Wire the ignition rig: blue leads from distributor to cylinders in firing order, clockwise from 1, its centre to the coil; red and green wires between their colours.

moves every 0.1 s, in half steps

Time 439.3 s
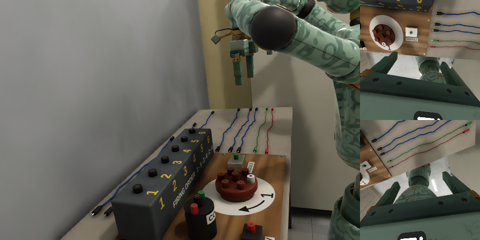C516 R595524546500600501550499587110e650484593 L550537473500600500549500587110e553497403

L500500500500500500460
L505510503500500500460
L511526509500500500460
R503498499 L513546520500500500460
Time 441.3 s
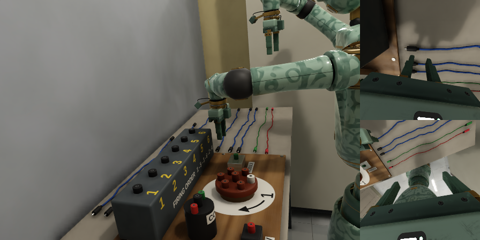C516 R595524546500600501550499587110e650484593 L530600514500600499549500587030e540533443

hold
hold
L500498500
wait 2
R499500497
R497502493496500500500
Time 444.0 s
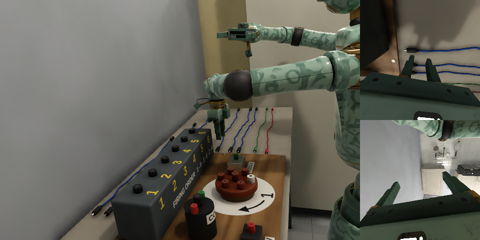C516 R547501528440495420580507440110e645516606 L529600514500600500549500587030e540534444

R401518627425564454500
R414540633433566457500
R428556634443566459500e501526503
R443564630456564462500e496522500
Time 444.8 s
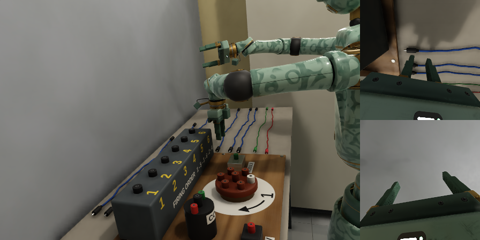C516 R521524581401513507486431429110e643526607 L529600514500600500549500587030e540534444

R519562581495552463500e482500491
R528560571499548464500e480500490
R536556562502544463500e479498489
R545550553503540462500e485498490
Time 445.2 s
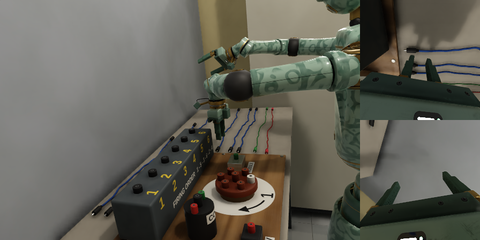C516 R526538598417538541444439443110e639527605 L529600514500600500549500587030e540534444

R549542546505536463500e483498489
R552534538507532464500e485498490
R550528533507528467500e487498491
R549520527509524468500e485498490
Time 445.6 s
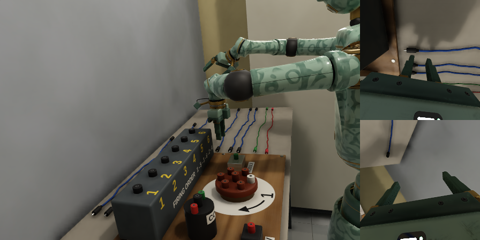C516 R537546607442555560419460458110e636526603 L529600514500600500549500587030e540534444

R546514520511520469500e485500490
R542508515511518472500e487500491
R538504515509514475500e488498492
R533500512508512477500e490498493
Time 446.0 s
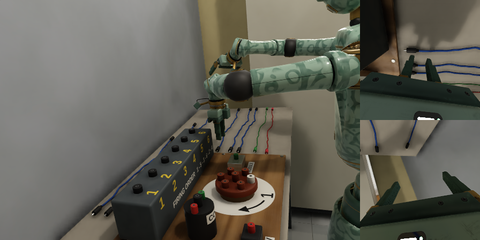C516 R545549610460560570408479466110e634526602 L529600514500600500549500587030e540534444

R530498510509510479500e490498493
R523496508508506484500e493500496
R518496505506506487500e493500496
R515496503505504489500e493500496
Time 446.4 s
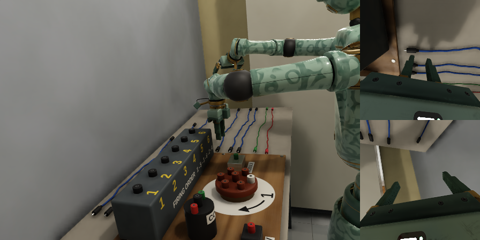C516 R552549613475560576404495472110e632526600 L529600514500600500549500587030e540534444

R509496504504502491500
R506496502
R504498500
hold
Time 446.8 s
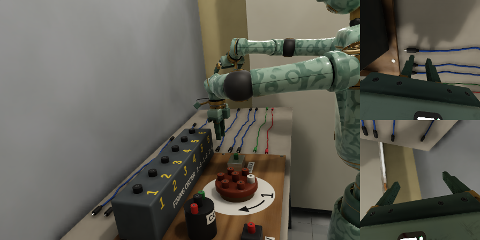C516 R553548613478560577404500472110e632526600 L529600514500600500549500587030e540534444

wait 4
R501498498
hold
hold
R496508500500500500460 L491504511
R493520500500502500460 L481508521
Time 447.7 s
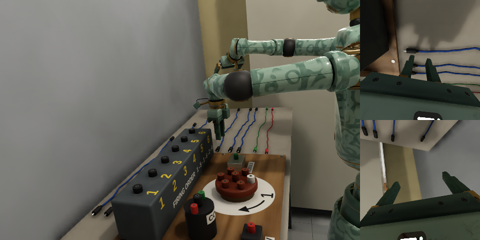C516 R553548613478560577404500472109e632526600 L529600514500600500549500587030e540534445

R494522498500502500460 L479512522
R499516494500500500460 L479510518
L487504509
R501502498
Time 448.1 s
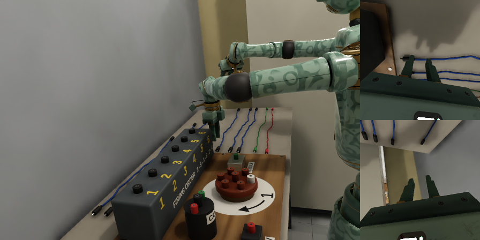C516 R552553613478560577404500473030e631528599 L524602519500600500549500587030e541536450

hold
hold
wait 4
R503498499
hold
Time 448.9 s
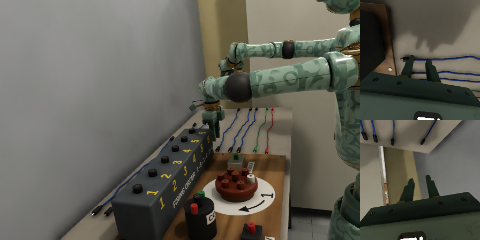C516 R552553613478560577404500473030e631528599 L524602519500600500549500587030e541536450

hold
hold
R501494498 L501492498
R501480498502500501500e502492494 L503480499e507488500
R503462499e505478489 L503464499e513474501
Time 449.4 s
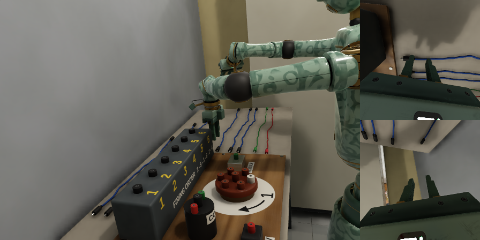C516 R552551613478560577404500473030e631528599 L524600519500600500549500587030e542535449

R504448498e506466487 L503450499e516464501
R504448498e504466486 L503448499e513464501
R501454498e503468488 L500456500e513466501
R500462500e503472488 L498462499e513470501
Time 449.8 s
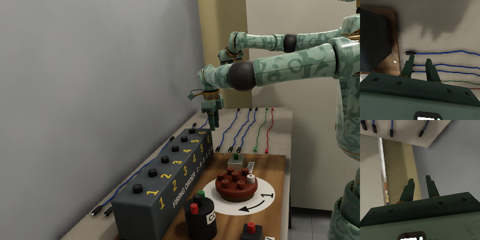C516 R552540613478559577404500473030e632520596 L524590519500600500549500587030e545527450

R500466500e503474488 L501464498e513472501
R503464499e505472489 L503466499e515470503
R501462498e503470488 L502462501e514468504
R500464500e501472487 L500464500e514472504
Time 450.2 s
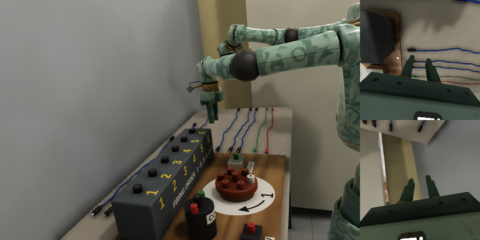C516 R552533613478559577404500473030e632514593 L524583519500600500549500587030e548520451

R500466500e501478487 L498466499e514474504
R500472500e501482487 L500472500e516478505
R500484500e501492487 L503484499e515488507
R500496500e498504492 L503496499e508500503
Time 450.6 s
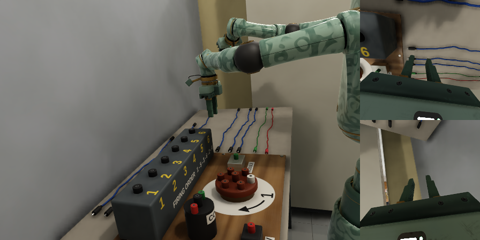C516 R552527613478560577404500473030e633510590 L524576519500600500549500587030e551516452

L500502500
hold
hold
hold
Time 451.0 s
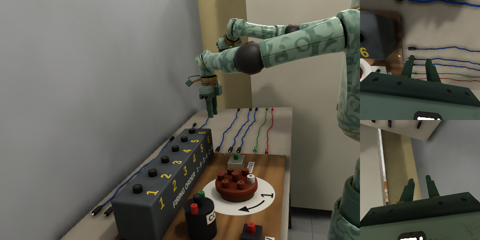C516 R552527613478560577404500473030e633511590 L524576519500600500549500587030e552517452

B501497501
R500498500 B505489505
B510477510
B514468514
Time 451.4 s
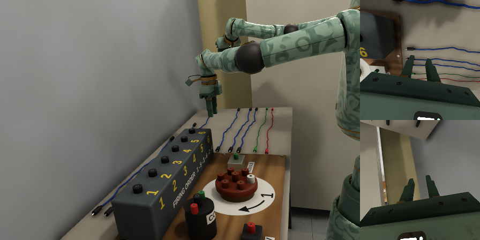C516 R550527615477559577404500472030e631511595 L524576521500600500548500588030e552516456

B516462516
B517462517
B515466515
B512474512
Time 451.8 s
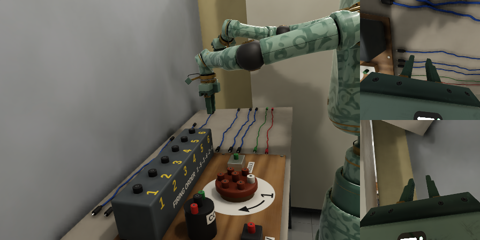C516 R545527628473560576406500467030e627511611 L524576533500600500543500590030e555516468

B507485507
hold
hold
hold
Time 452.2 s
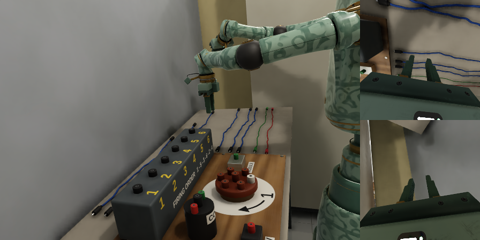C516 R544527630472560575406500466030e626511614 L523576535500600500542500591030e556516471

hold
hold
R504506500500502500500 L503506495497506498500
R507514500500506500500 L507512490494512498500
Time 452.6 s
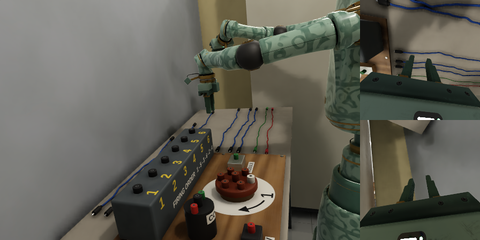C516 R544528631473560576406500466030e626511614 L524577534501600499544501590030e556517471

R511524502497508501500 L508520488491516496500
R511532505497510501500 L509524487487522494500
R515538507497514501500 L511528483484526495500
R517542504497514501500 L510530480483528494500
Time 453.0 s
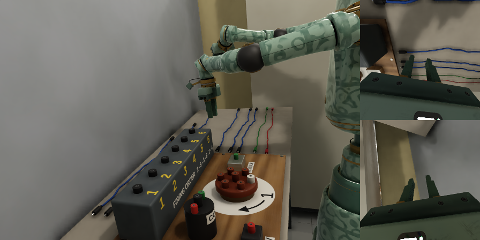C516 R546535632479561576403499474030e626514614 L525582531503599489558507581030e557519474

R518544502496514500500 L510530480483530494500
R518544505497516498500 L509528482483530494500
R517546504498516499500 L508526484483530494500
R517546504497514501500 L508524484483530494500
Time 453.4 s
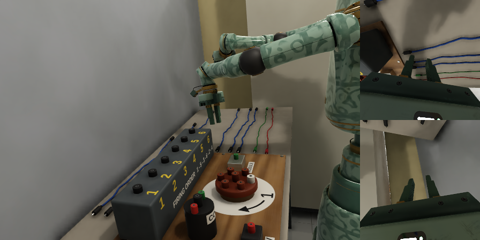C516 R550545633488563577401499486030e626519612 L527589527505597476575512565030e560523479

R518548505496514500500 L506522483483530494500
R519548503496514500500 L507520485483530494500
R518550502497514501500 L507520485483530494500
R519550503497514501500 L504518486482530495500
